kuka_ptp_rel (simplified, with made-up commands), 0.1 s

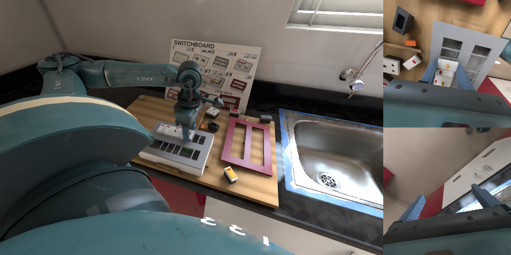R joints 116 2 84 76 66 100 99, 388 -548 300, 0 0 -100, 0 100 0, 110. L joints 73 83 -77 125 -93 89 -20, 337 347 83, -2 0 -100, -89 -47 1, 44. Torso joints 386. Base. Head 47 43. Camera 83 59 469, 49 54 -68, 74 -68 0

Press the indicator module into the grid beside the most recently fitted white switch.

L: GRIP(32.9)
